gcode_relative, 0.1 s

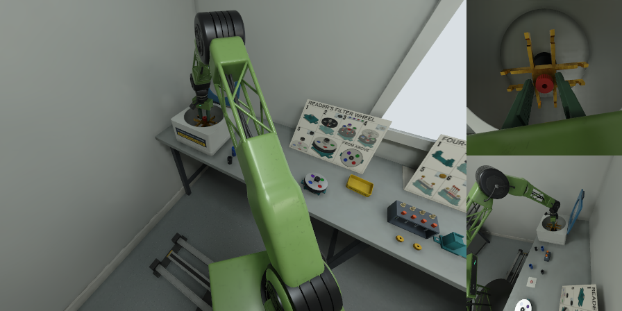R 982 155 136, 0 0 -100, 57 82 0, 40. Base. Head -12 46. Camera 19 178 794, 68 -14 -72, -21 -98 0

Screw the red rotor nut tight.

G91 G1 X0.0 Y0.1 Z0.3 A0.0 B0.0 C8.8 S40.4
